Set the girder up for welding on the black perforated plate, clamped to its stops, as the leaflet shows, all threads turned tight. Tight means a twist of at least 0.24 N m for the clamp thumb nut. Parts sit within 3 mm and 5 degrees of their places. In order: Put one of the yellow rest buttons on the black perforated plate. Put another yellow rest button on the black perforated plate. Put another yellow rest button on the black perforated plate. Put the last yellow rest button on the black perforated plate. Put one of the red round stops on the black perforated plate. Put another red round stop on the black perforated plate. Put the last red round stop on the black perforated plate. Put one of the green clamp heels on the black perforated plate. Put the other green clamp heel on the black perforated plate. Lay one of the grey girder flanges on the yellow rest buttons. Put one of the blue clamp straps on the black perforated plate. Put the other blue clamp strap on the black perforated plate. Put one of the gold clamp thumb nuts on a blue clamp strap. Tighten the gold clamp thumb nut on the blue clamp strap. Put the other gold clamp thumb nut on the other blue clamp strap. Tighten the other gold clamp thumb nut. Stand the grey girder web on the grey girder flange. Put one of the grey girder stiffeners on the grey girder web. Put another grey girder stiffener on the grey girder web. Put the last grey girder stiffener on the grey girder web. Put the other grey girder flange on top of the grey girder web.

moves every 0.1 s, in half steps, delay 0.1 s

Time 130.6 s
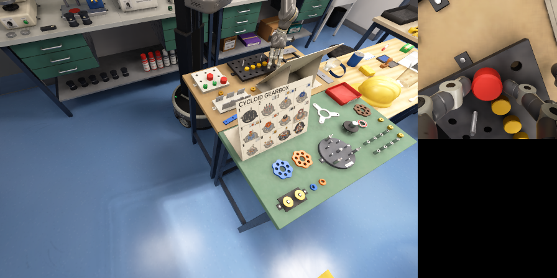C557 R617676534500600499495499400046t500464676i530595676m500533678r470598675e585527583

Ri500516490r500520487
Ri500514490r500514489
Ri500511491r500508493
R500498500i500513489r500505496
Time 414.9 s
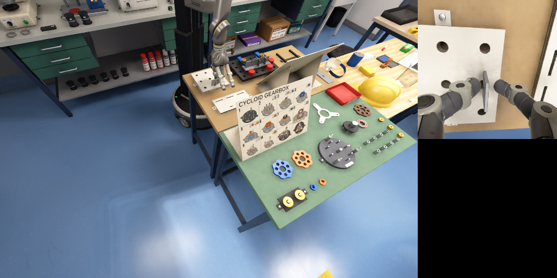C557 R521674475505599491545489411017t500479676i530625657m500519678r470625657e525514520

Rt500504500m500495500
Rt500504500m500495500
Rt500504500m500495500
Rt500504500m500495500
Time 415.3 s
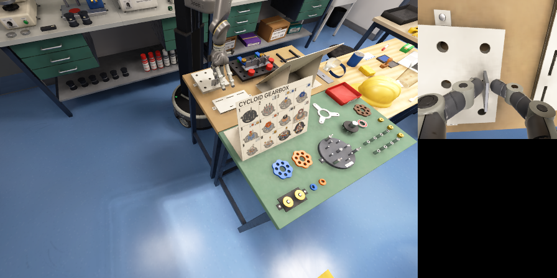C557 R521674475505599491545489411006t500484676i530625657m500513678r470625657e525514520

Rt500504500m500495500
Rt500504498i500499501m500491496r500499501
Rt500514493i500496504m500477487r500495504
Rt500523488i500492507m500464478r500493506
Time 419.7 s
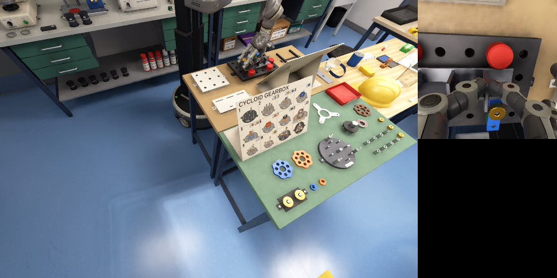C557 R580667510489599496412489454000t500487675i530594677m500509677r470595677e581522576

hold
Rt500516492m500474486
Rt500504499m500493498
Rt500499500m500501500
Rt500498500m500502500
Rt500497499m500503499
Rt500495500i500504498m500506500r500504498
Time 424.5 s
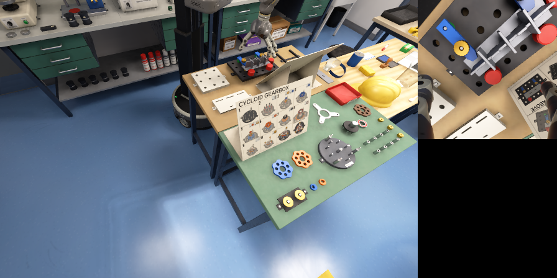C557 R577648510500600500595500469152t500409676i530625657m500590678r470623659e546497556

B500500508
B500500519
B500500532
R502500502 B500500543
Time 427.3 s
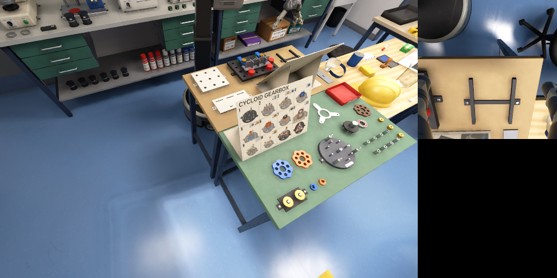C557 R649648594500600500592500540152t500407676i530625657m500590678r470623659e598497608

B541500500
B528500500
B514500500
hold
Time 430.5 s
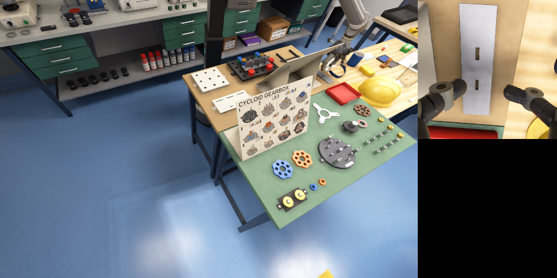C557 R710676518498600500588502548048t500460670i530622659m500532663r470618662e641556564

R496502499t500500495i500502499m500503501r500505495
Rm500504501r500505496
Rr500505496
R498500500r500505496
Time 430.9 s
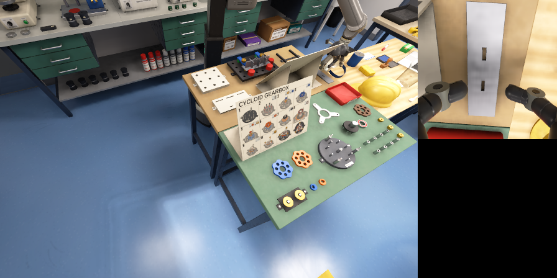C557 R709677517499600499588501548051t500462663i530624658m500536665r470620661e640555564

R492512502r500504496
R487526505
R487536505r500503497
R492536502r500504496
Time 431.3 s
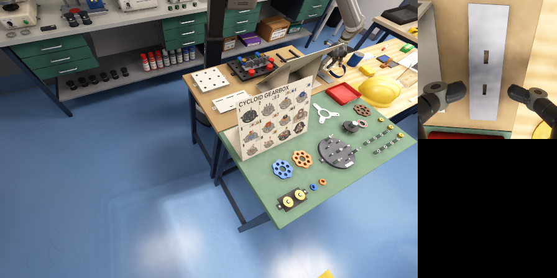C557 R707681518499600499588501548053t500461663i530624657m500537665r470621660e640556563

R498532500
R500526500
R500516500
R500510500
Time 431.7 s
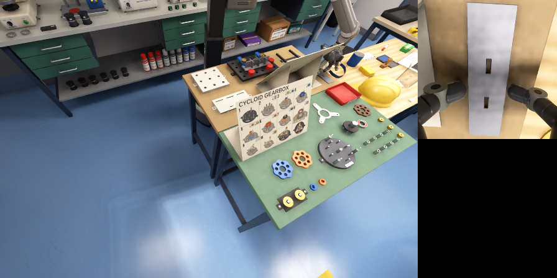C557 R706687518499600499588502548053t500461662i530624657m500537665r470622660e641560563

hold
hold
hold
R500498500498500502500t500501500m500499500r500503497
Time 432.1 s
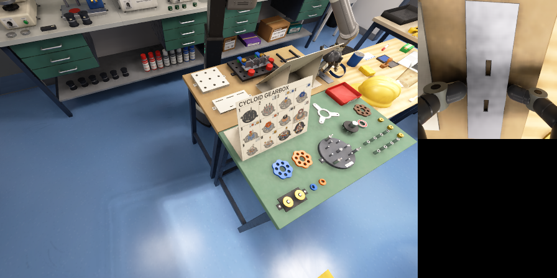C557 R706688518499600499588501548053t500461662i530624657m500537665r470622660e641561562

R500496500t500503499i500497503m500495499r500501499
R500496502500500500500t500506498i500493506m500491497r500497502
Rt500506498i500493506m500491497r500494505
R500500500t500498500i500503497m500503500r500506495
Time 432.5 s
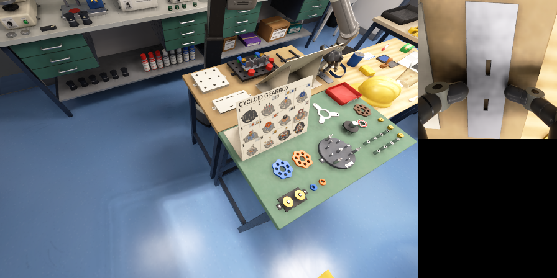C557 R706688518498600499588502548044t500465661i530619662m500532663r470615665e641560563

R498504500t500499500i500502498m500501500r500507494
Rt500501500i500496503m500498499r500501499
R500502500t500499499i500503497m500503499r500505496
Rr500505496
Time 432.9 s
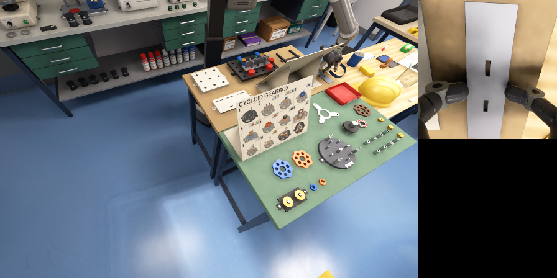C557 R706688518498600499588502548046t500464661i530619661m500533662r470618663e641561563

Rt500498499m500504499r500505496
Rm500502500r500504496
Rr500502498
R500500500t500505498m500495498
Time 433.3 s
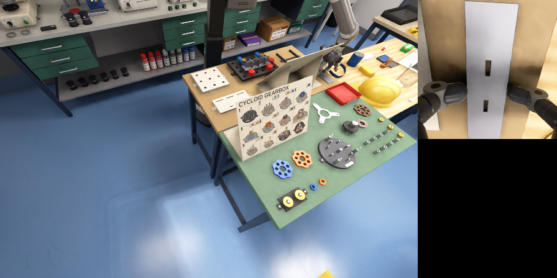C557 R706688518498600499588502548051t500462660i530624657m500536662r470622659e641561563

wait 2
Rt500499500m500499499
Rt500505499i500497503m500488496r500501499
Rt500512496i500494505m500478490r500497502
Rt500518493i500493506m500471486r500494505
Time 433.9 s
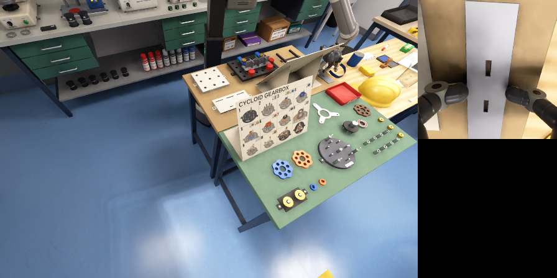C557 R706689518498600499588502548046t500463659i530623658m500533660r470621660e641561563

Ri500492506r500493506
Rt500518492i500492506r500495504
Ri500492506r500495503
Ri500492505r500496503
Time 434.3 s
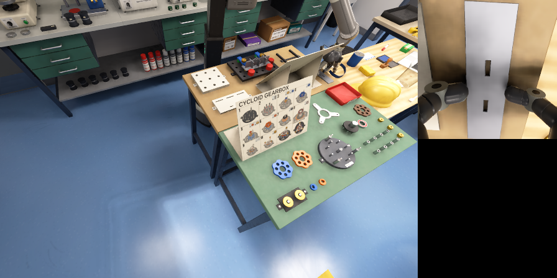C557 R706688518498600499588502548046t500463659i530614666m500533661r470612667e641561563

Ri500492505
Ri500492505r500501499
Ri500492505
R500498500i500491504
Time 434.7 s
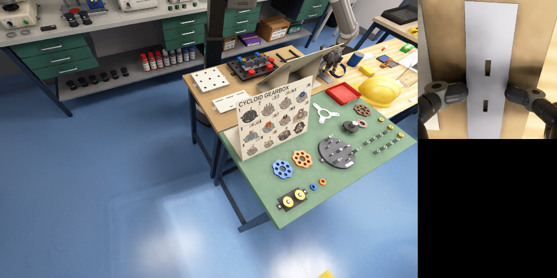C557 R706688518498600499588502548046t500463659i530604672m500533661r470606671e641561563

R500494500e504496507
R500490500i500495502e501492506
R500486500
hold
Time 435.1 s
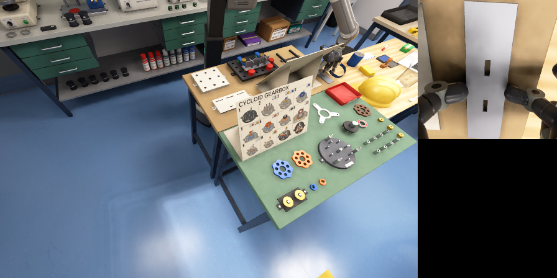C557 R706688518498600499588502548031t500469657i530596676m500523657r470603673e641560564

R498496500t500514496m500486496
Rt500511498m500492501
Rt500496506i500530481m500508513r500521484
Rt500498505m500506510
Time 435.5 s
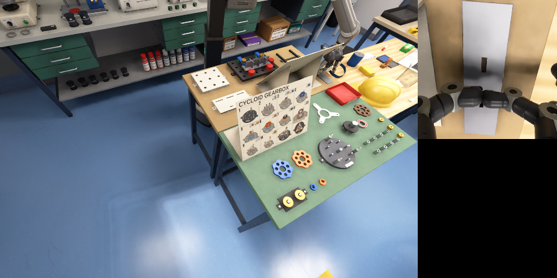C557 R706686518498600499588502548000t500484654i530596675m500504651r470604673e641559564

Rt500502503m500503507
Rt500505501m500498502r500509492
R498496500t500494501m500513501r500505496
R496492499500502500500t500484501m500522500r500505496
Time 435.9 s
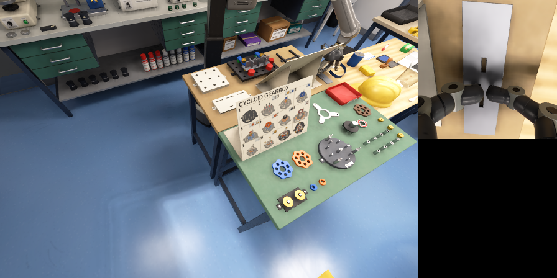C557 R706686518498600499588502548000t500484658i530624657m500508660r470621661e641559564

R493488497t500478503m500527504
R493488497500502500500t500482504
R496492499
R498496500500502500500t500495502m500504501
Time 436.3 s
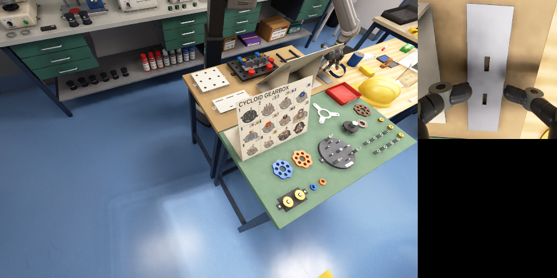C557 R705684517498600499588502547048t500464661i530624657m500535664r470623658e641556564

R500496500
hold
hold
R500500500
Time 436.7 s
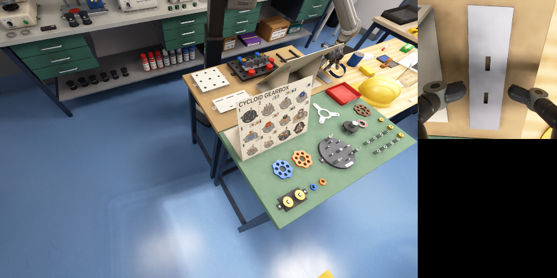C557 R705684517498600499589502546054t500461662i530624657m500538664r470623658e641556564

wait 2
R500506500
R500512500
R500518500502500500500
R498520500
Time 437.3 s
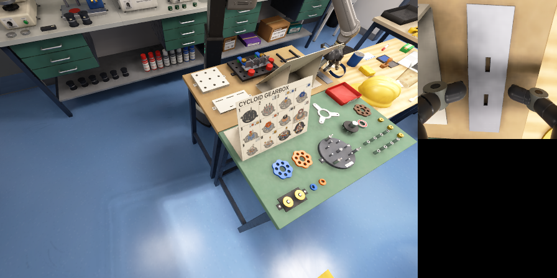C557 R705686517498600500589502546054t500461662i530624657m500538664r470623658e641558563

R498516500
R500510500
R500508500
hold
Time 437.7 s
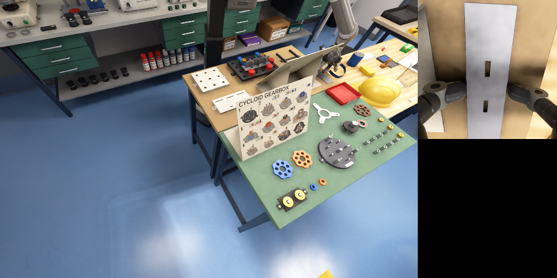C557 R705689517499600500589501546053t500461662i530624657m500537664r470623658e641560563

Rm500500501
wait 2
R500500498t500501499m500498500
R500496498t500503498i500498501m500495499r500499500
Rt500505498i500494505m500492498r500495504
Rt500505498i500493506m500493497r500492506
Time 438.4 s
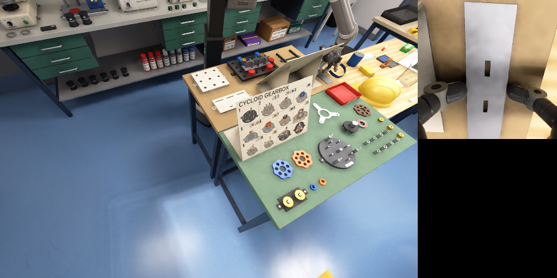C557 R705688517499600500589501546048t500463661i530623659m500534664r470621661e641560563

Rt500499499i500503497m500503499r500506494
R498502500t500498501i500504497m500502500r500509492
R500504500t500501501i500498502m500498500r500507494
Rt500499500i500502498m500502499r500509492
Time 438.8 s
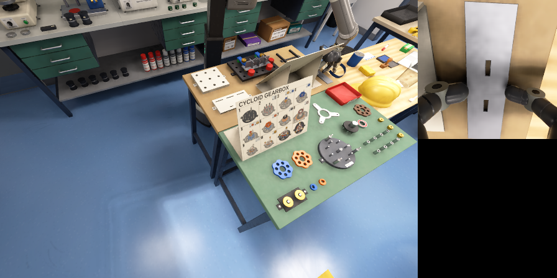C557 R705688517499600500589501546048t500463660i530623658m500534663r470617664e641560563

Ri500502498m500503499
Ri500504496
Rr500505496
Rr500505496
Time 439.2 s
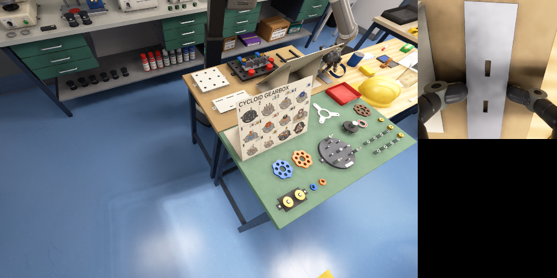C557 R705689517499600500589501546050t500463660i530621660m500536662r470621660e641560563

Rt500504498m500495498r500503497
Rt500505498
Rm500495499
Rt500499500m500499499
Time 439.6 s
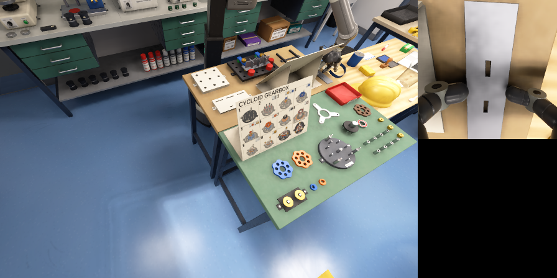C557 R705689517499600500589501546046t500464659i530621660m500533660r470622659e641560563

Rt500505498i500502498m500488495r500501499
Rt500513495i500498501m500478490r500498501
Rt500518493i500495504m500472486r500494504
Ri500494505r500493505
Rt500518492i500495503m500471486r500496503
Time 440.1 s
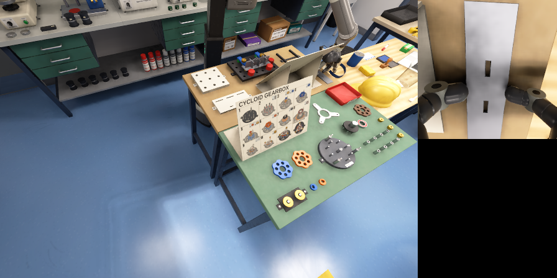C557 R705689517498600500589502546046t500463659i530614666m500533660r470613667e641560563

Ri500496502r500499501
Ri500496502r500501500
Ri500492505
Ri500492505
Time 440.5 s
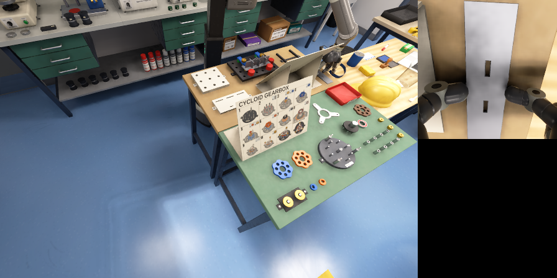C557 R705689517498600500589502546046t500463659i530608669m500533660r470608670e641560563

Ri500492504r500497502
R498498500
R498494500i500497501r500496502
R500490500t500519492i500496502r500499501
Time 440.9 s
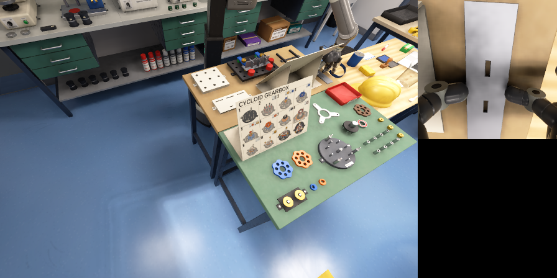C557 R705689517498600500589502546046t500463659i530599674m500532661r470606672e641560563

R502486500i500496502r500499500
hold
R500492500t500519491m500472486r500502499
hold
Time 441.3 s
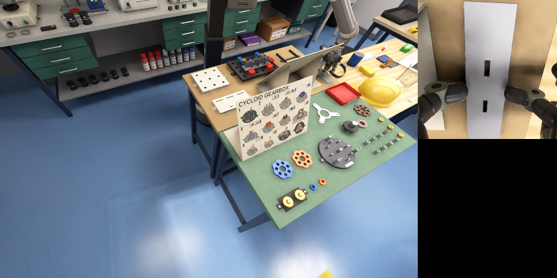C557 R705687517498600500589501546046t500463660i530595676m500532661r470600675e641559563

hold
R500486500
R502478502
R516470509
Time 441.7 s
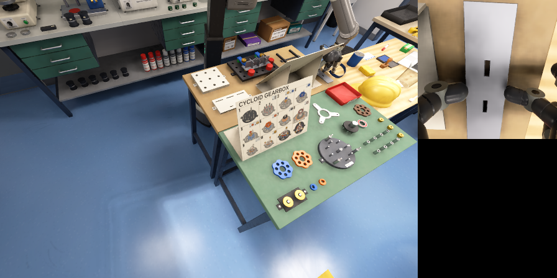C557 R705687517499600500589501546046t500463660i530595676m500532661r470606672e641558563

R525464524
R512460551498502500500
R486458572498504500500
R466460586500506500500
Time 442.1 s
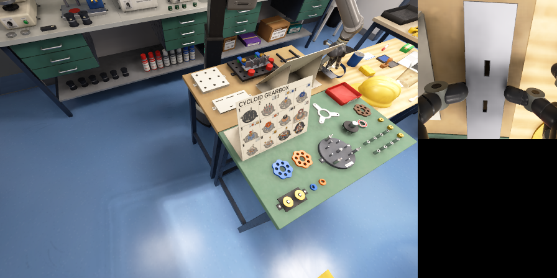C557 R708679525499600499589502545046t500463660i530595676m500532661r470606672e641548570

R456464588500508500500
R452468589500508502500
R450466587500508502500
R439466575500516502500
